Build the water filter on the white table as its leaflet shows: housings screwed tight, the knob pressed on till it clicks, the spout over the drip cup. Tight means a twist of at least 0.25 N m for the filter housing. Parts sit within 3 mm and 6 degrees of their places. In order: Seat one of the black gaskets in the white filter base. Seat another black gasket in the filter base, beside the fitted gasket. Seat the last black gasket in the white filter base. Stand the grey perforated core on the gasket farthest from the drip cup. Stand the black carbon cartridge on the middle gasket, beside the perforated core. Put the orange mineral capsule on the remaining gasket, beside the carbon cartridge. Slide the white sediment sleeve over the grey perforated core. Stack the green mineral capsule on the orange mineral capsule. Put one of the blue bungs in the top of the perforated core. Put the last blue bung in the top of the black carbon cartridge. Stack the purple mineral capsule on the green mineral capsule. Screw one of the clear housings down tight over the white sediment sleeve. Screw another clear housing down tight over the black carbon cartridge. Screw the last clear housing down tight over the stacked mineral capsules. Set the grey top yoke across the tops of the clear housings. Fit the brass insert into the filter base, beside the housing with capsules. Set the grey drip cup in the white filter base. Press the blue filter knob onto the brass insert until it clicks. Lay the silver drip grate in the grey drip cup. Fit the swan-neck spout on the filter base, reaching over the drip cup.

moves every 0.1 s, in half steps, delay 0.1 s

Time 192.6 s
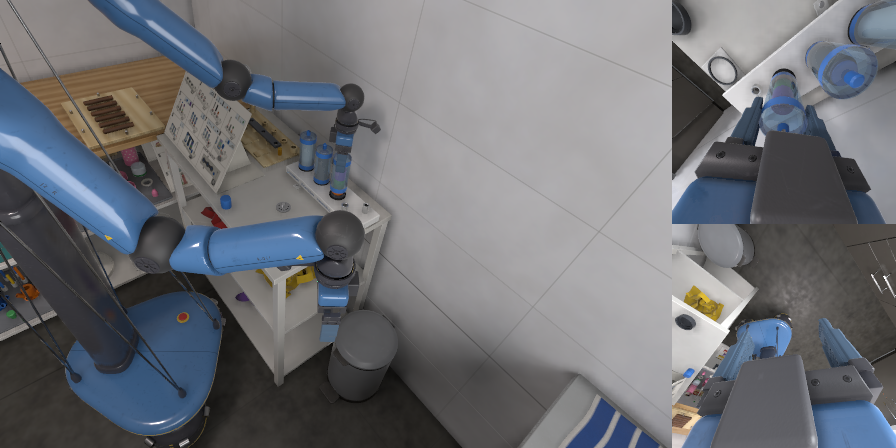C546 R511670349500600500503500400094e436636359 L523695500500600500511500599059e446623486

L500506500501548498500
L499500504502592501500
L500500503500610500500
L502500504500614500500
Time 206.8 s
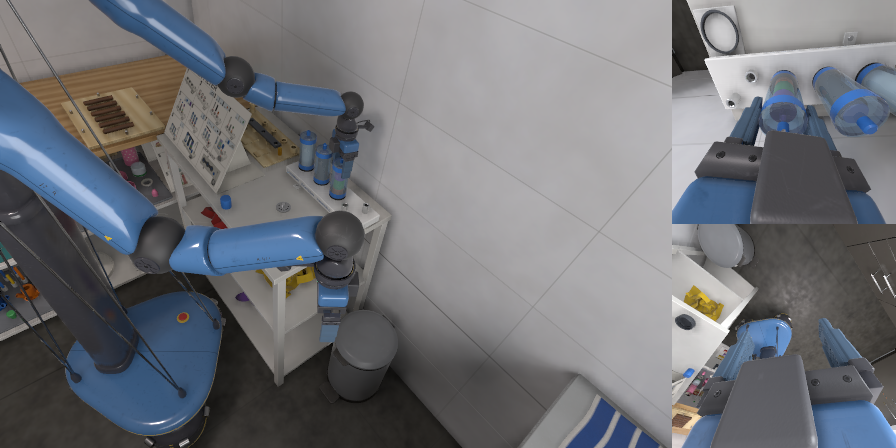C546 R511670349500600500503500400094e436636359 L524700500500600500459500591067e448621486

hold
hold
hold
hold
L500500500500454500500
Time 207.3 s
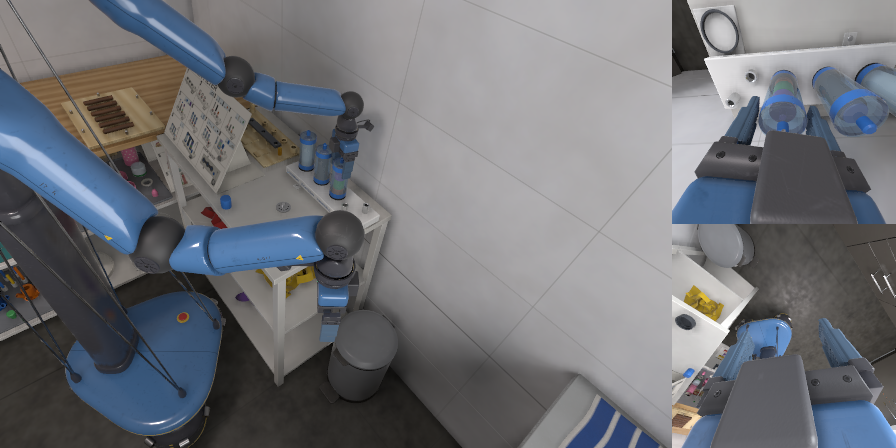C546 R511670349500600500503500400094e436636359 L524700500500600500459500591067e448621486

L500500500500406500500
L498498499500394500500
L498498499500392500500
L498500499500392500500
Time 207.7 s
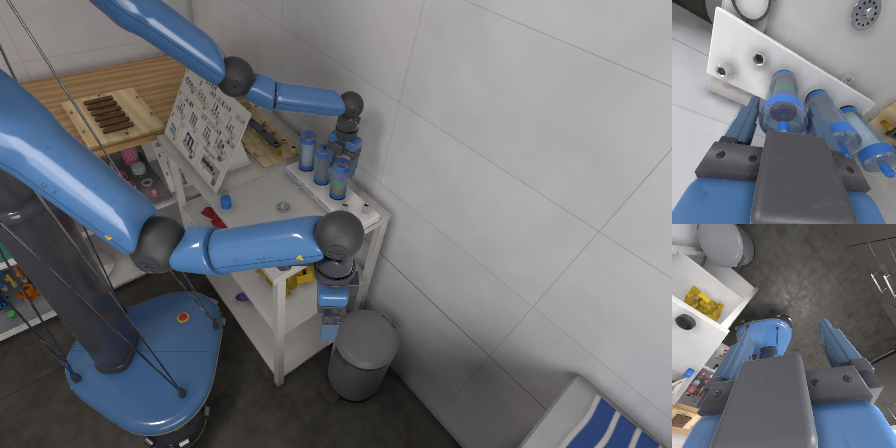C546 R511670349500600500503500400094e436636359 L524699500500600500411500546067e448621486

L500500500500392500500
L500500500500392500500
L500500500500392500500
L497500500500392500500
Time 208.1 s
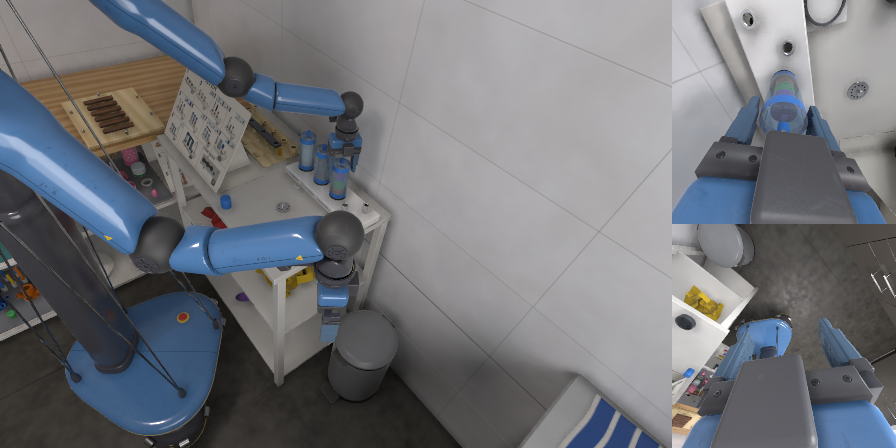C546 R511670349500600500503500400094e436636359 L524700500500600500406500465067e447621486

L498500499500392500500
L500500500500392500500
L500498500500392500500
L500498500500392500500
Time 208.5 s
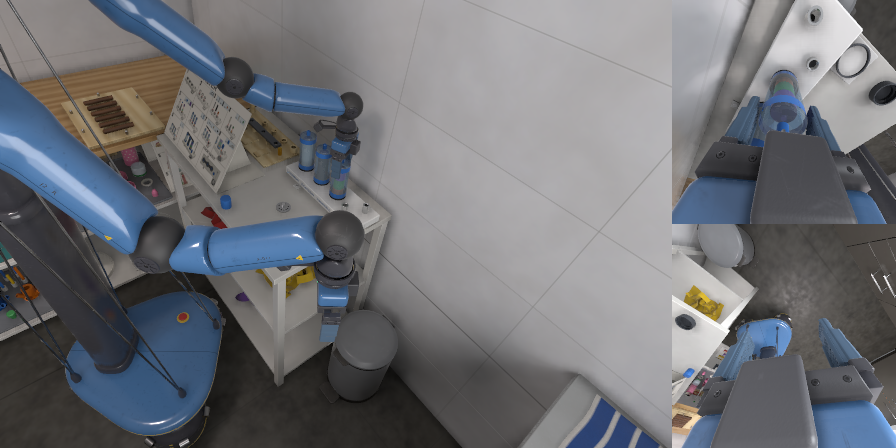C546 R511670349500600500503500400094e436636359 L524700500500600500463500407067e447622486

L500500500500394500500
L500500500500392500500
L500498500500392500500
L500498500498392499500
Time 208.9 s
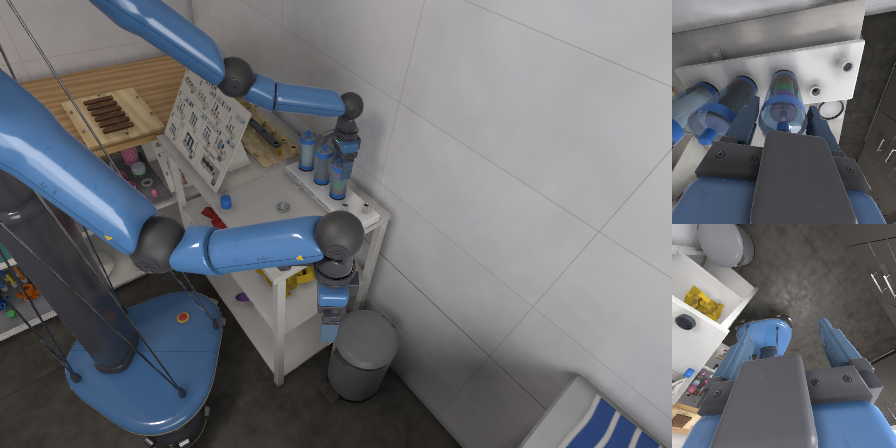C546 R511670349500600500503500400094e436636359 L524700500500600501544500410067e448621486

L500500500498392499500
L499500502500392500500
L499498502500392500500
L500498500500392500500
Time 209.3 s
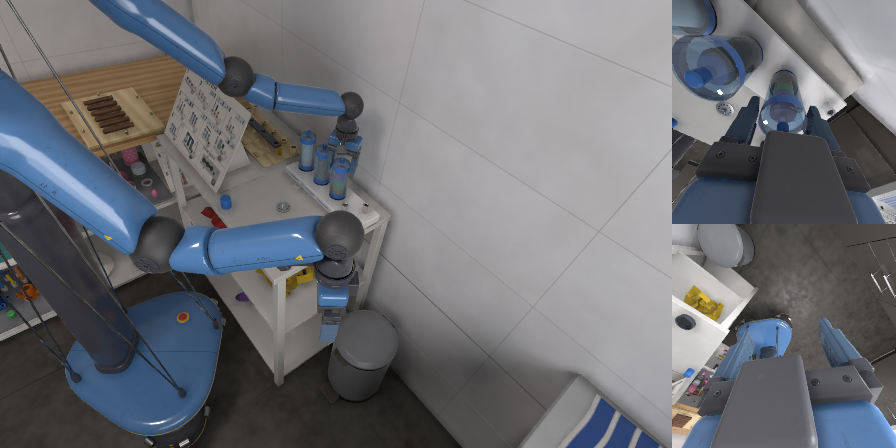C546 R511670349500600500503500400094e436636359 L524700500500600500596500473067e448621486

L500500500500400500478
L500500500500440500500
L500498500500480500500
hold
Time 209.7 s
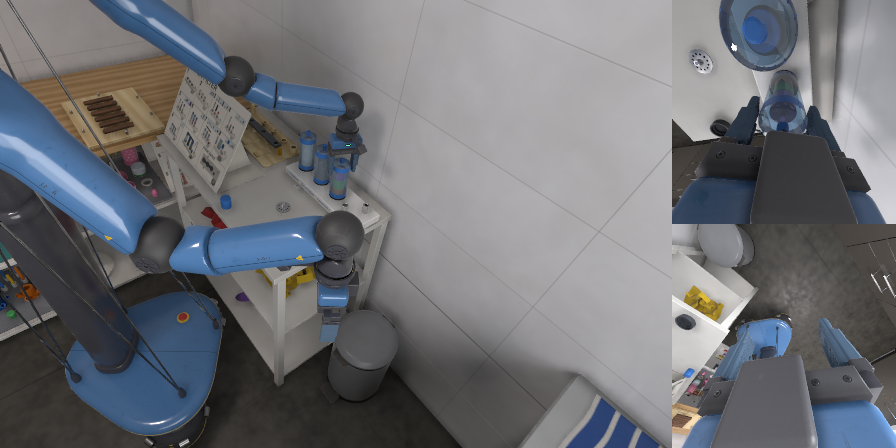C546 R511670349500600500503500400094e436636359 L524700500500600500595500531066e448621486

hold
hold
L500498500498508499500
L500500500498550499500
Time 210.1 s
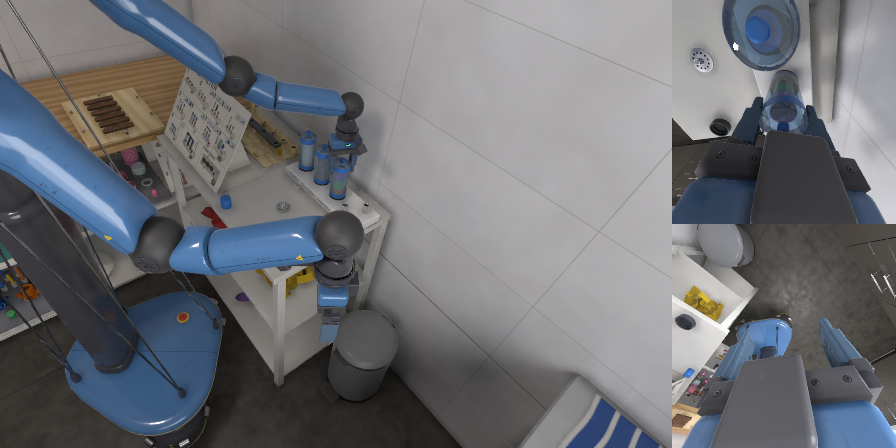C546 R511670349500600500503500400094e436636359 L524700500499600500595500530058e448621486

L500500500500594500500
L500500500498610499500
L500500500498612499500
L500500500498614499500
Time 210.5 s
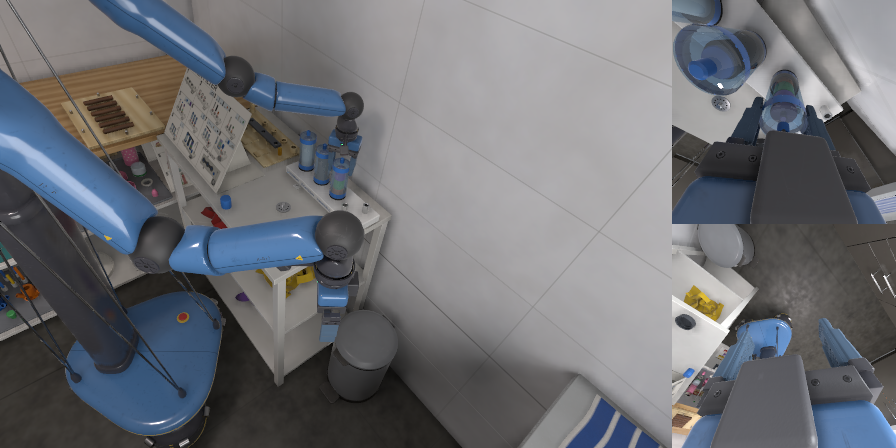C546 R511670349500600500503500400094e436636359 L524700500500600500592500462058e448621486

L500500500498614499500
L500500500498614499500
L498500499500614500500
L498500499500614500500
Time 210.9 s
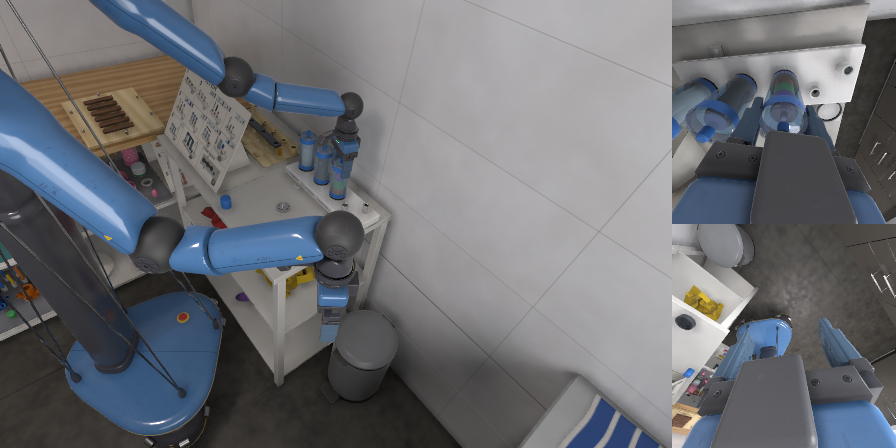C546 R511670349500600500503500400094e436636359 L524700500500600500529500404058e448621486

L498500499500614500500
L498500499500614500500
L498500499499614502500
L498500499499614502500
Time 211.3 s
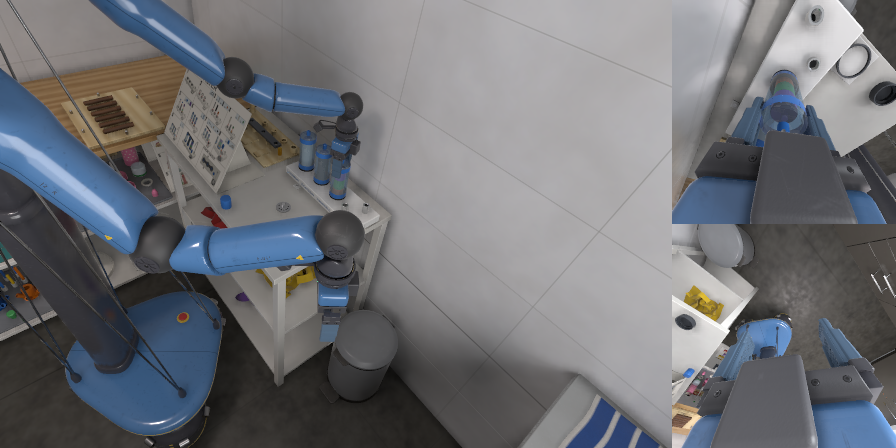C546 R511670349500600500503500400094e436636359 L524700500500600500444500417058e447622486

L497500500500614500500
L497500500500614500500
L497500500500614500500
L497500500500614500500
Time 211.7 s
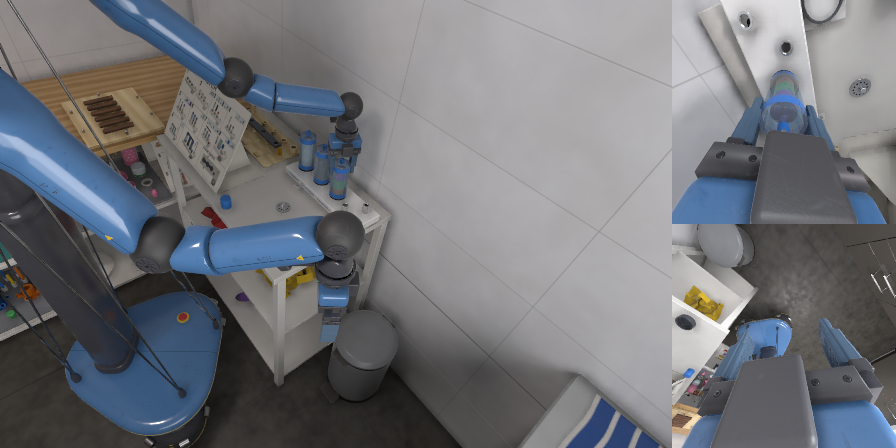C546 R511670349500600500503500400094e436636359 L524700500500600500400500490058e447622486

L497500500502610501500
L497500500502586501500
L497498500502556501500
L497498500502528501500
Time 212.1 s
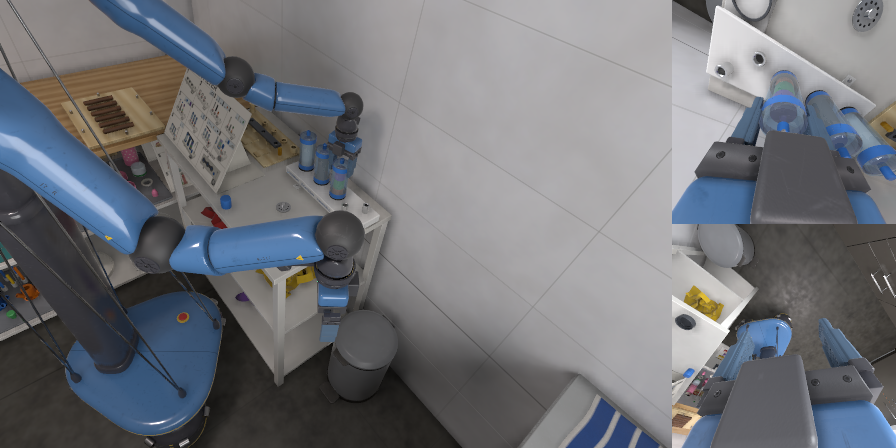C546 R511670349500600500503500400094e436636359 L524700500500600500419500558058e448621486

hold
L497498500502510501500
hold
L497498500502510501510
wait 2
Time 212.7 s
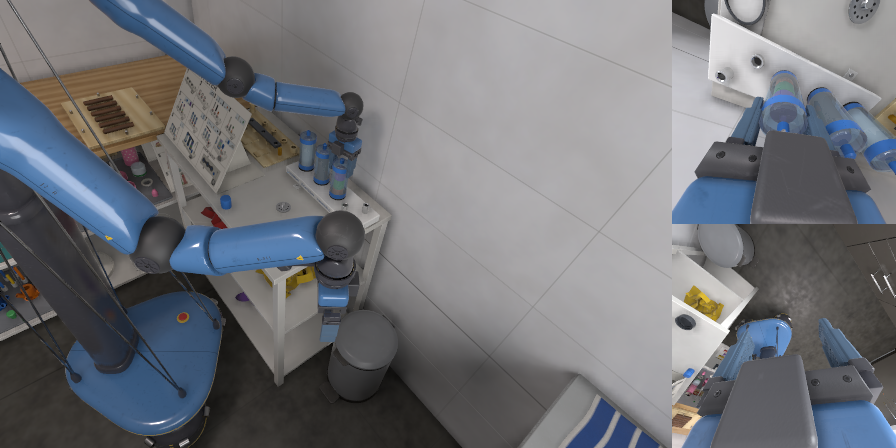C546 R511670349500600500503500400094e436636359 L524700500500600500421500562058e448621486

hold
L500496500
L500484500
L502468501
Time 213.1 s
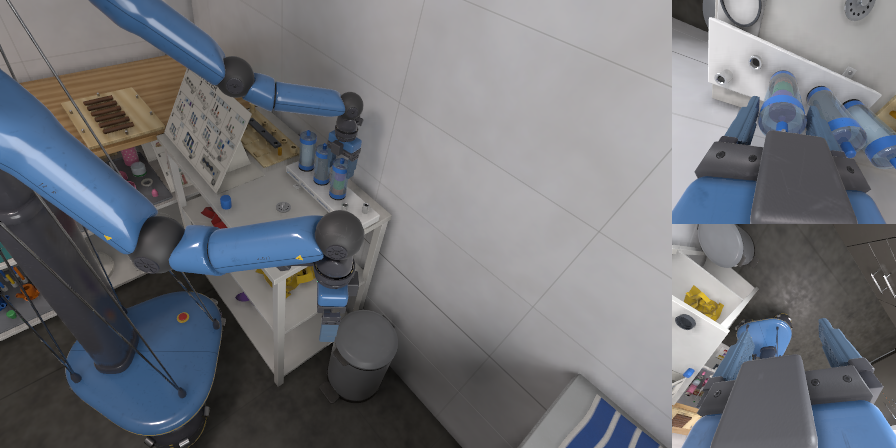C546 R511670349500600500503500400094e436636359 L524699500499600500424500564068e448621486

L500450500
L499438502
L491440508500498500500
L479450519500494500477
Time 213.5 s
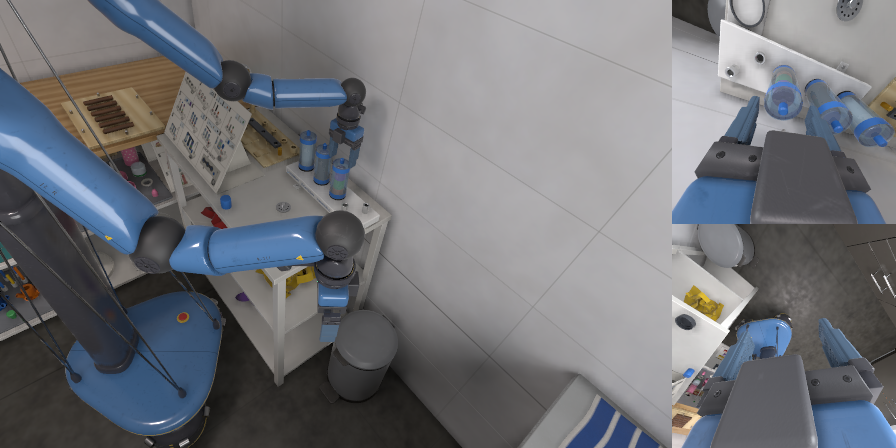C546 R511670349500600500503500400094e436636359 L524688500500600500424500565068e445624486

L462466544499486502500
L442480566499480502500
L429494582497474500500
L424502585497470500500
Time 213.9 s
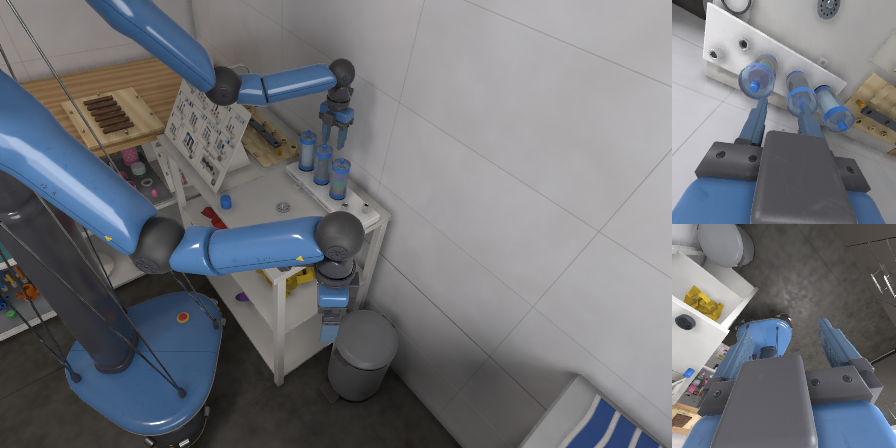C546 R511670349500600500503500400094e436636359 L514681511500600500417500555045e439630489

L424504585499466502500
L425506584499462502500
L426506582499460502500
L429506582499458502500
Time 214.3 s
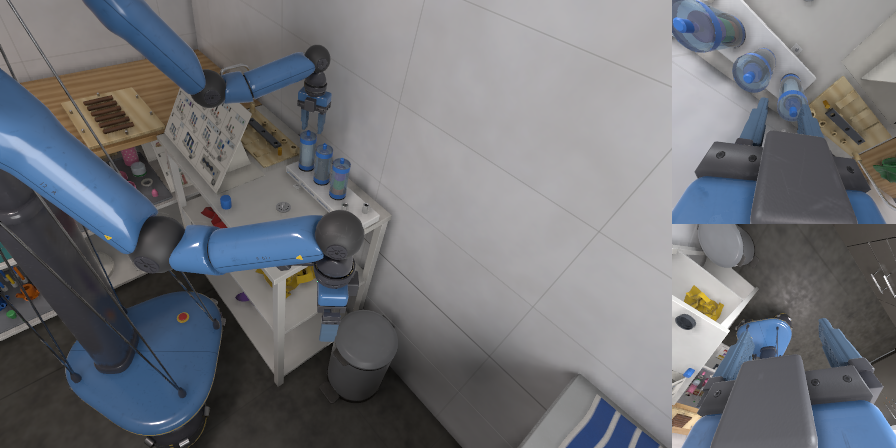C546 R511670349500600500503500400094e436636359 L497682531500600498405501530045e427636496

L429506582497458503500
L429506582499458502500
L428506580499456502500
L426506582497456500500
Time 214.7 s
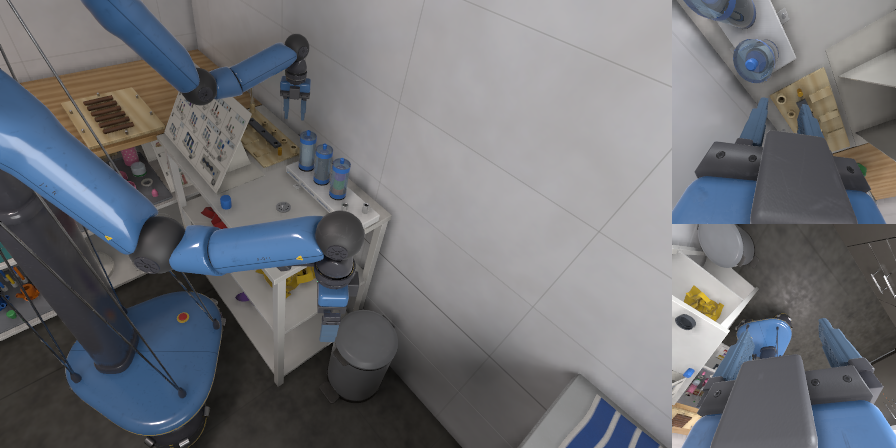C546 R511670349500600500503500400094e436636359 L481684549500600496400500497045e419639503

L428506583498458499500
L429508582500460500500
L431514580499462502500
L433522577499464502500
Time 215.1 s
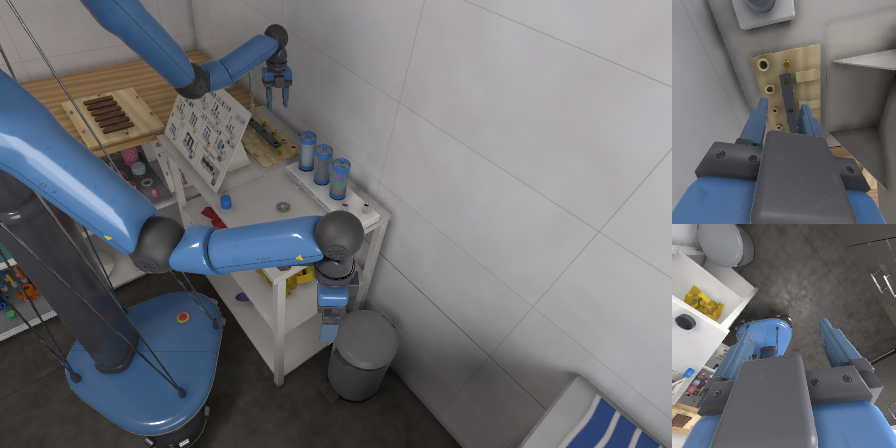C546 R511670349500600500503500400094e436636359 L465686567502600495406500465045e412639510

L441542568500468500500
L451564555500472500500
L467584538500478500500
L481598523501482498500
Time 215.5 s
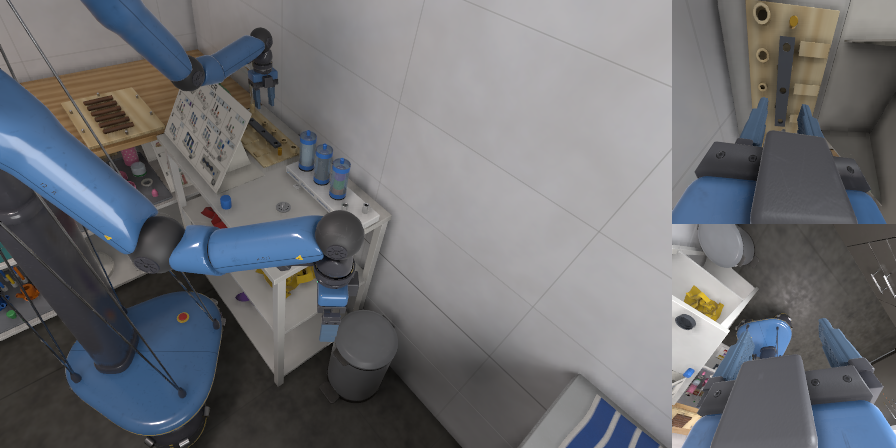C546 R511670349500600500503500400094e436636359 L452697581503600494417499444045e408637517

L492596509501488498500
L499582502
L501556498
L501534498
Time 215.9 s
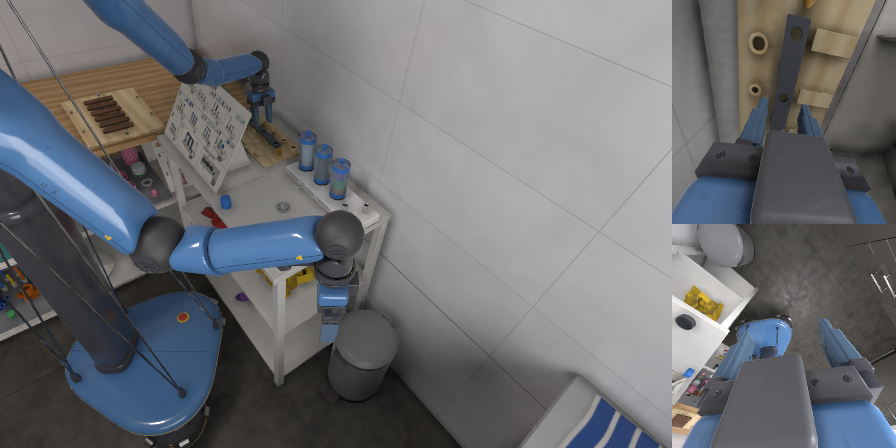C546 R511670349500600500503500400094e436636359 L450717583504600494422499438045e408634521

L503514500
hold
L500500500
hold
hold
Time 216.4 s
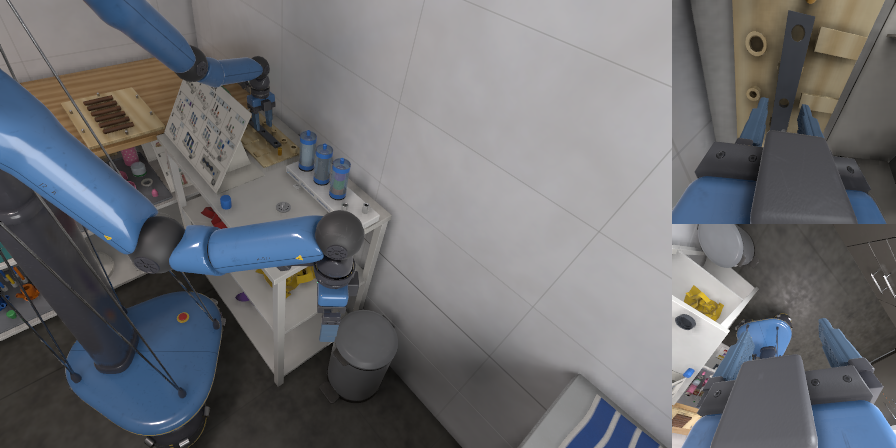C546 R511670349500600500503500400094e436636359 L451720583504600494421500438045e409633523

hold
L500512497502500501500
L501526496
L500526497
L500520500500500500473
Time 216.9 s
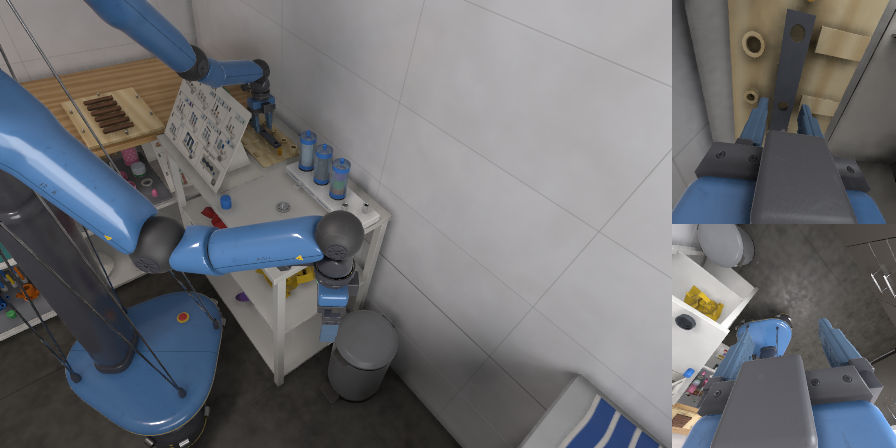C546 R511670349500600500503500400094e436636359 L451723583504600495421500438045e410632524

L498514499
L500504500
hold
hold
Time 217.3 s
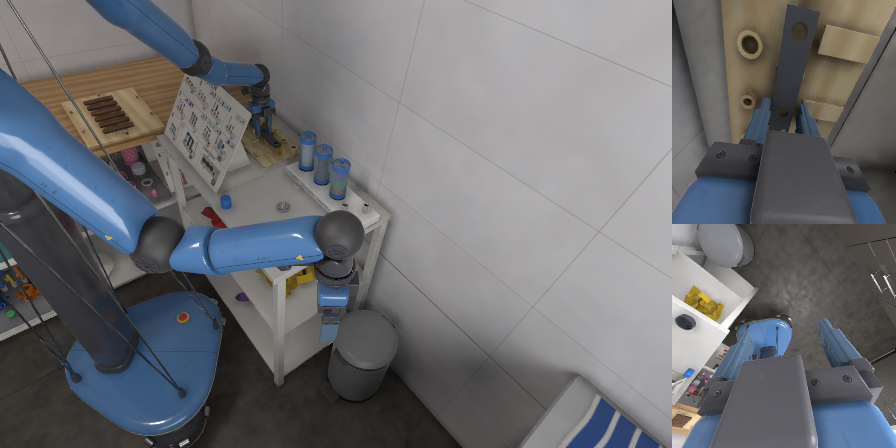C546 R511670349500600500503500400094e436636359 L451726583504600495421500438032e411630526

hold
L500500500
hold
hold
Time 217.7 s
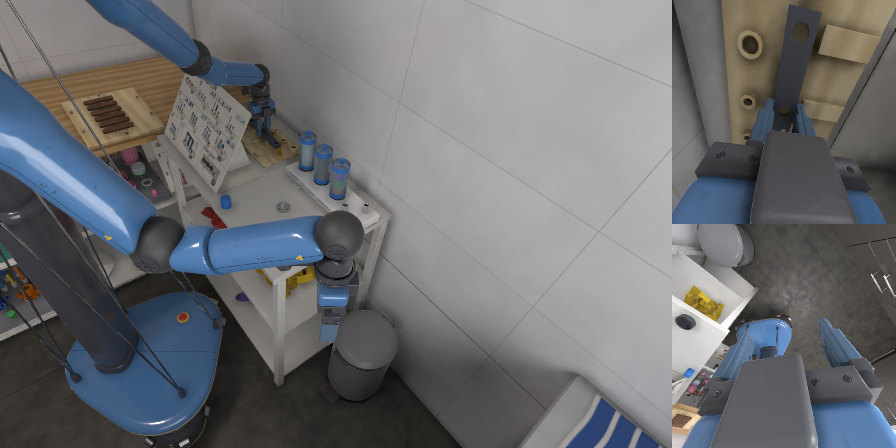C546 R511670349500600500503500400094e436636359 L451726583504600495421500438030e411630526

L498484499
L499468494
L502450481
L506436464
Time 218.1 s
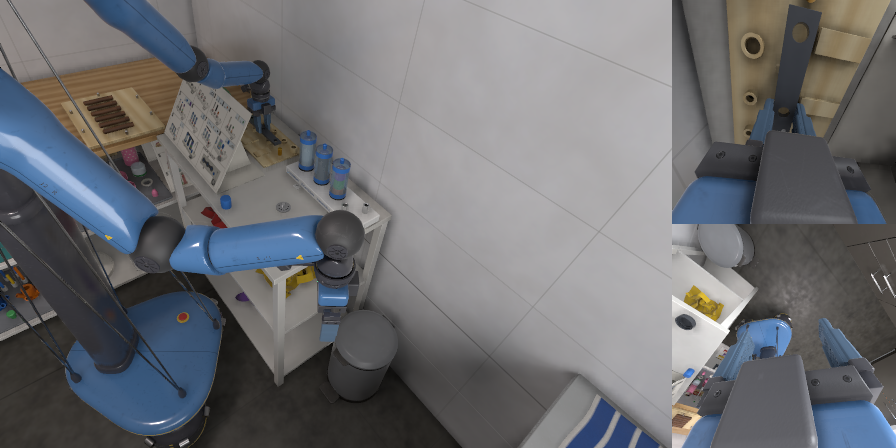C546 R511670350500600500503500400094e436636359 L451721582504600495421500438030e410633523

L510436436
L515442412
L519452397
L524458394
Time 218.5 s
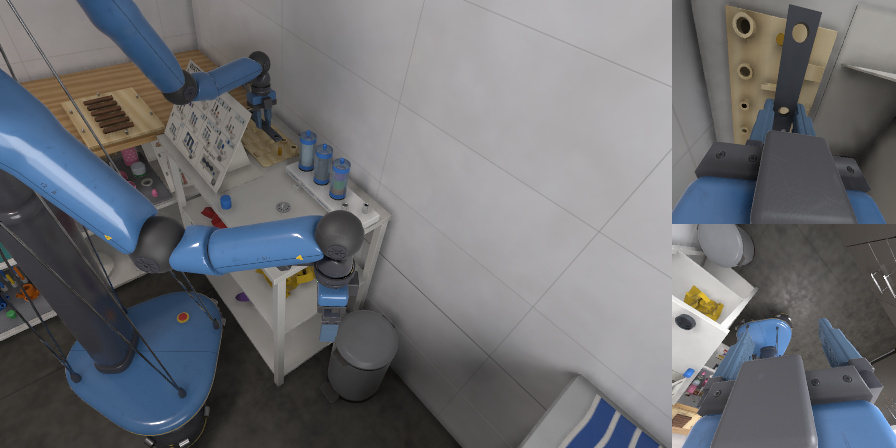C546 R511670349500600500503500400094e436636359 L454708567504600496421501438030e404643508

L534460397499498502500
L544460400
L555460406
L564458410
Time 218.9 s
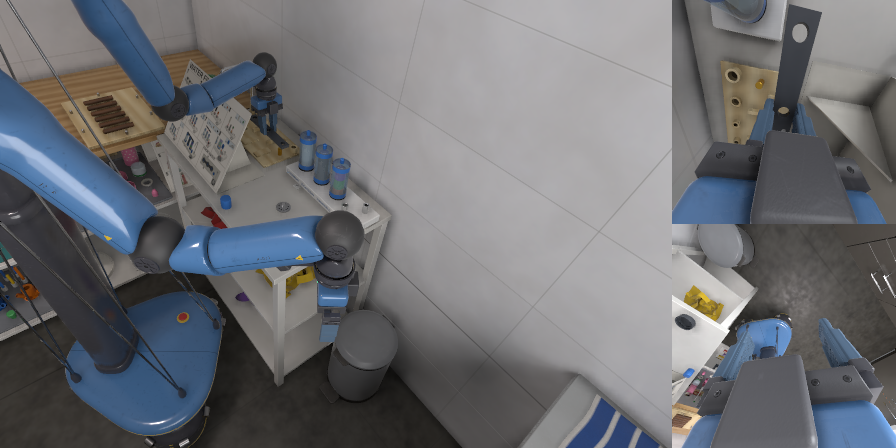C546 R511670349500600500503500400094e436636359 L462698544503600496422500437030e401648494

L574458421
L583456428
L590458439
L597460450
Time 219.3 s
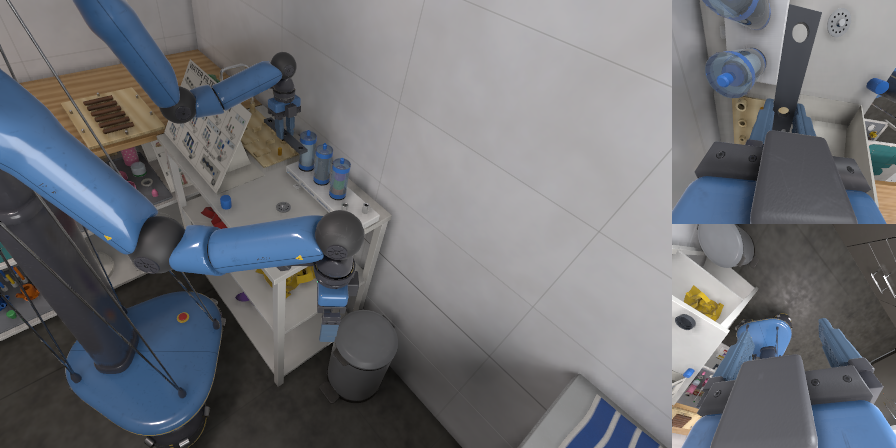C546 R511670349500600500503500400094e436636359 L479689527503600496422500437030e407647491

L603462462
L601466473
L587480480
L571496485
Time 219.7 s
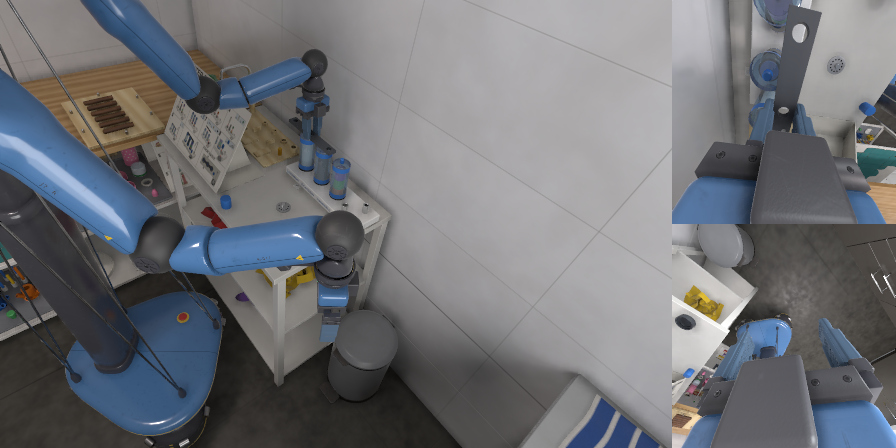C546 R511670349500600500503500400094e436636359 L501682519503600495422499437030e424639492

L545510492
L521516496
L506512499
hold
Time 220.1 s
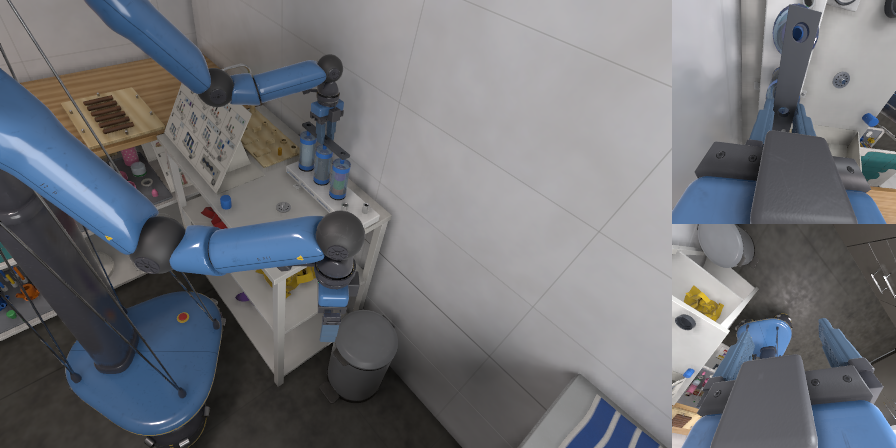C546 R511670349500600500503500400094e436636359 L510684517503600495422500437030e433633493

hold
hold
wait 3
L498502499
L500506500
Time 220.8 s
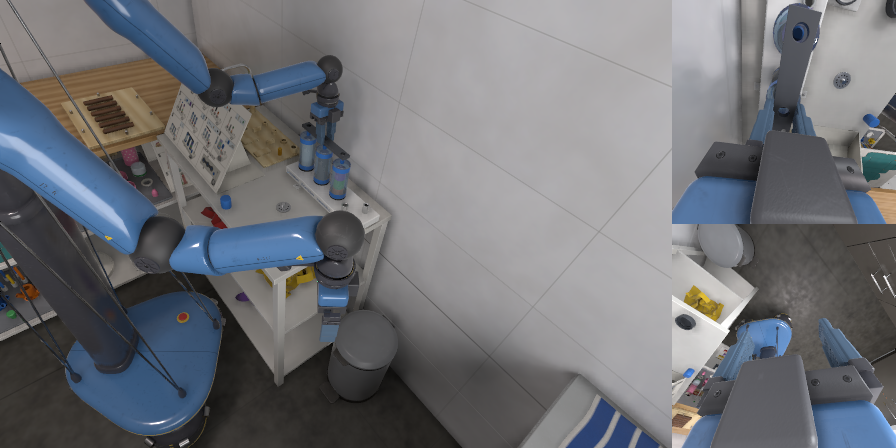C546 R511670349500600500503500400094e436636359 L510684517503600495422500437030e433633493

L500508500500498500500
L502508501
L500510500
L500508500
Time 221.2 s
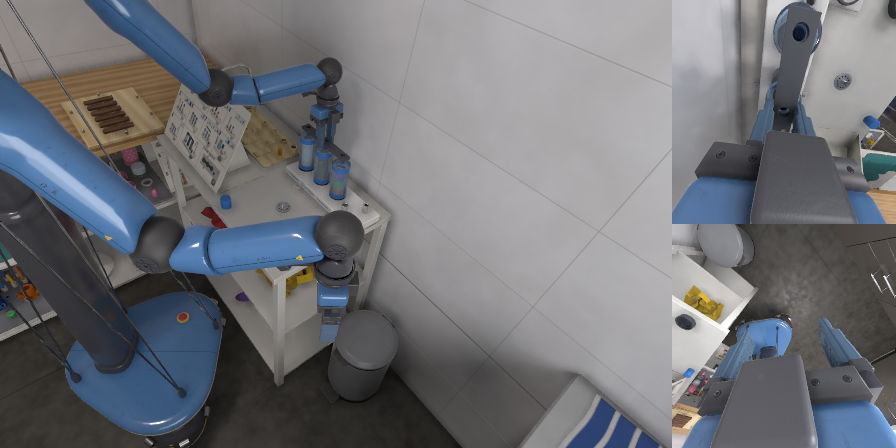C546 R511670349500600500503500400094e436636359 L510686517503600495423500437030e433633493

L497508500
L499508502
L500508500
L500506500
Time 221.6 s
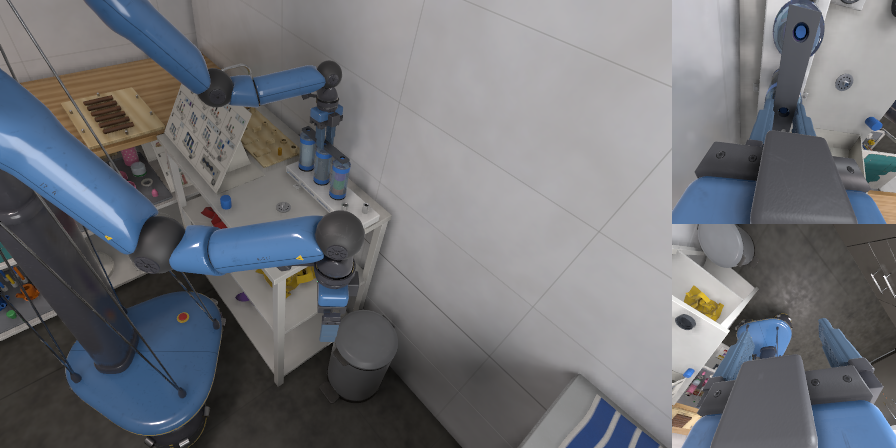C546 R511670349500600500503500400094e436636359 L510688517503600495423500437030e433634493

L498508499
L498508499500500500510
L500506500
hold
